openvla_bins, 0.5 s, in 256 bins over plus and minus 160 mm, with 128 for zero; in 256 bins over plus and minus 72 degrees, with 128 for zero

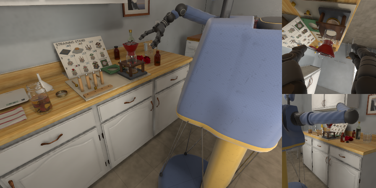R 48 -418 1179, -70 72 1, 58 57 -58, 138, tips 0 -82 177, 15 80 178, -15 79 178. Base. Camera 1426, -2 -85 -52

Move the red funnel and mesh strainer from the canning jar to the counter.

106 113 98 153 124 97 231 128 128 128 128 128 128 128 128 128 128 128 128
